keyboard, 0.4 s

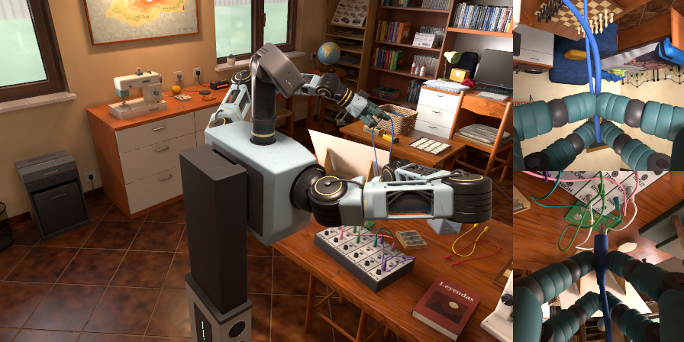R 413 677 1090, 1 76 65, -98 -12 15, 5, tips 19 -8 131, 19 13 131, -19 5 130, -19 -5 130. L 425 443 1188, 86 50 -13, 15 0 99, 0, tips 19 4 109, 19 -7 110, -19 -6 129, -19 7 129. Base. Camera 1730, 0 47 88, 100 0 0

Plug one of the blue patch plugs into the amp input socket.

R> x5 B 2 -7 0.8
